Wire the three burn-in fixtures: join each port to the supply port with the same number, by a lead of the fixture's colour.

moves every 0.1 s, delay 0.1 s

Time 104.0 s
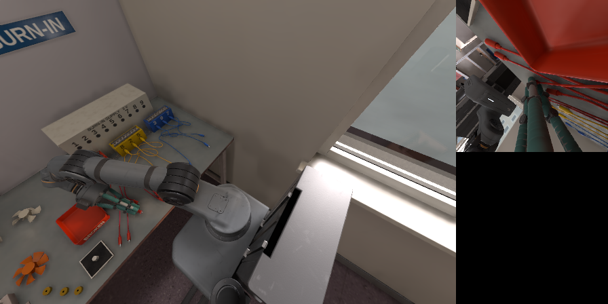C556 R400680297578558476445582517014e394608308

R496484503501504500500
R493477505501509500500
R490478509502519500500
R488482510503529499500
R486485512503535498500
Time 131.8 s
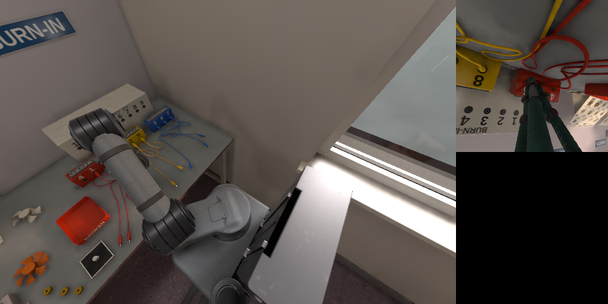C556 R356673346421555528528573438013e423575315

R494500504
R494500504
R494500504
R492500505
R491501506
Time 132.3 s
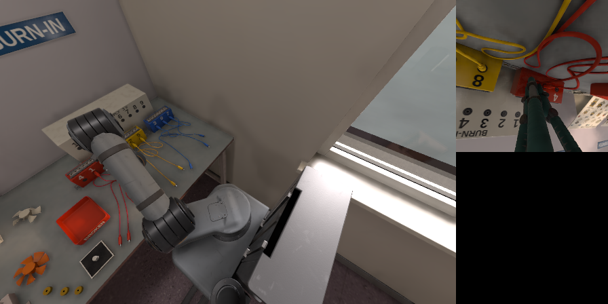C556 R352673348422555528529573437013e421575316

R489501507
R489501507
R490500506
hold
R494500504
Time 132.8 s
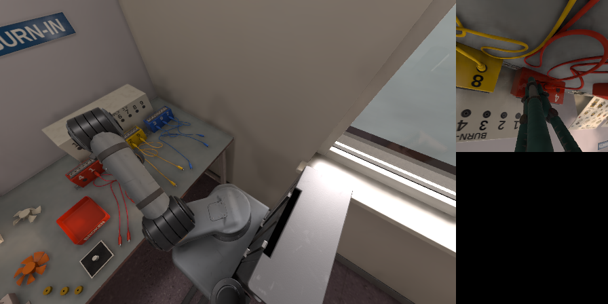C556 R351673349422556527530572437013e420575316

R498500501
R500500500
R501500499
hold
hold
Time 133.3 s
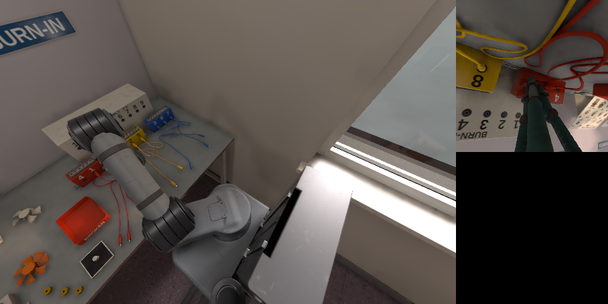C556 R352673348422555528529573438013e421576316

R501500499500500500510
R501500499500500500506
hold
hold
hold
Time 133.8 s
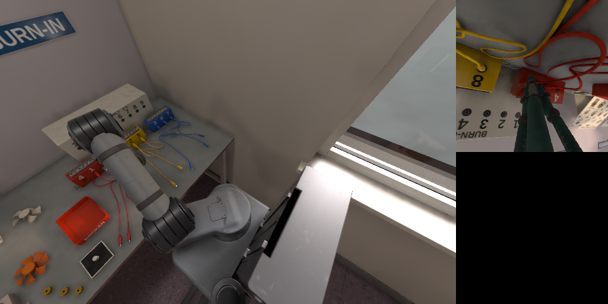C556 R352673348421555528528573438019e421576316

hold
R501498499500500500505
R504495497
R509489491500499500500
R515484485500496499500
R518484479501487498500
